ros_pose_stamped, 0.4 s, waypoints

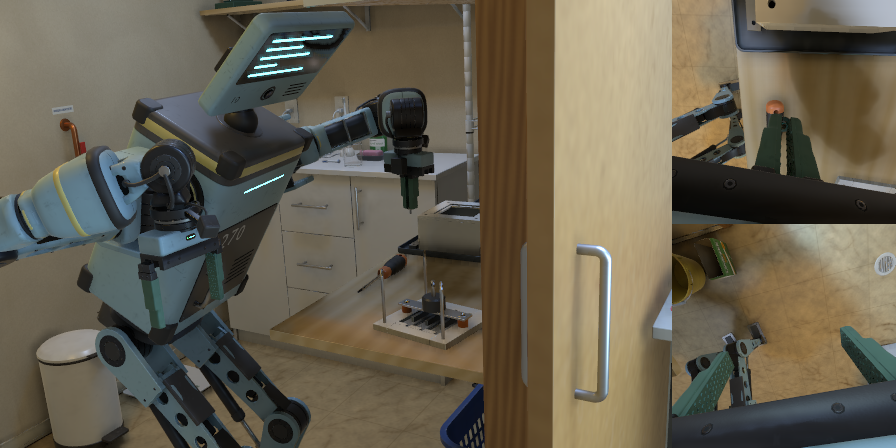R 295 -467 172, 0 0 -100, -19 -98 0, 110. L 403 264 149, -1 1 -100, 93 -36 -1, 7. Base. Camera 913 -1279 542, -40 88 -26, 92 40 -7
right_pose: {position: {x: 0.2947, y: -0.4672, z: 0.1718}, orientation: {x: -0.996, y: 0.094, z: -0.002, w: 0.001}}
right_gripper: {position: 0.1100}
left_pose: {position: {x: 0.4033, y: 0.2642, z: 0.1491}, orientation: {x: -0.825, y: -0.565, z: 0.001, w: 0.006}}
left_gripper: {position: 0.0074}
base: {forward: 0.0000, left: 0.0000, turn_left: 0.000}

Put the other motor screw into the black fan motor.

right_pose: {position: {x: 0.2948, y: -0.4673, z: 0.1716}, orientation: {x: -0.996, y: 0.094, z: -0.002, w: 0.001}}
left_pose: {position: {x: 0.4205, y: 0.2032, z: 0.1418}, orientation: {x: -0.558, y: -0.830, z: 0.001, w: 0.003}}
left_gripper: {position: 0.0000}
